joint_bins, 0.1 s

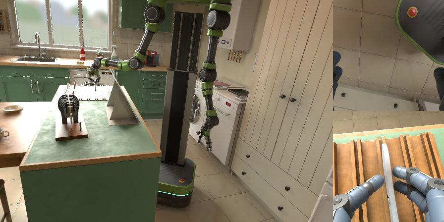R joints 99 14 77 -3 -46 132, -84 -785 966, -55 -16 -82, -43 90 12, 13, tips 0 -15 146, 12 14 146, -12 14 146. L joints 35 -9 40 0 -66 0, 144 265 629, 8 6 -100, -82 -56 -10, 126, tips 0 75 145, 12 -74 147, -12 -74 147. Torso joints 803. Base. Camera 1662 183 1427, -93 -15 -34, -19 98 9

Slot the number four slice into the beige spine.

128 128 128 128 128 128 10 128 129 128 128 127 128 128 127 128 128 128 128 128 128 128 255 128 128 128 128 128 128 128 128 128 128 128 128 128
